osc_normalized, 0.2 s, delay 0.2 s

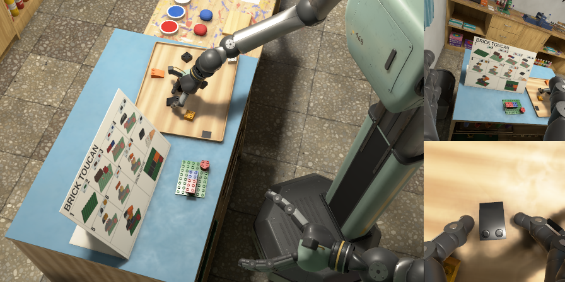R 509 -434 813, 53 -16 -83, -29 -96 0, 46, tips 0 -33 145, 23 103 129, 0 31 146, -23 99 132. L 510 287 1266, 70 -67 -25, -61 -74 26, 126, tips 0 76 145, 23 -74 147, 0 -74 147, -23 -74 147. Base. Camera 733 586 2166, -18 -50 -85, -95 32 2

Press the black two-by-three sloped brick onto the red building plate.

[0.000, -0.002, -0.002, 0.000, 0.000, 0.000, 0.36, 0.000, 0.025, 0.001, 0.000, 0.000, 0.000, 0.000, -0.019, -0.003, 0.000, 0.000, 0.000, 0.000, 0.000, 0.000, 0.000, 0.000, 0.000, -1.00, 0.000, 0.000, 0.000, 0.000, 0.000, 0.000, 0.000, 0.000, 0.000, 0.000, 0.000, 0.000, 0.000, 0.000, 0.000]
